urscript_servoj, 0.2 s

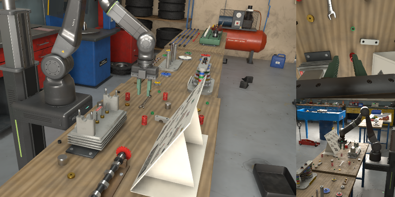R joints -12 28 100 -1 53 102, 478 16 949, 0 -2 -100, 100 1 0, 32. Torso joints 445. Base. Camera 797 -1052 1400, -25 88 -40, 96 29 5
servoj([-0.2019, 0.4839, 1.7376, -0.0180, 0.9250, 1.7742])
rq_move(181)
set_torso([0.445])
set_base([0.000, 0.000, 0.0000])

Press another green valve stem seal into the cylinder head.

servoj([-0.2872, 0.5793, 1.6960, -0.0116, 0.8672, 1.8563])
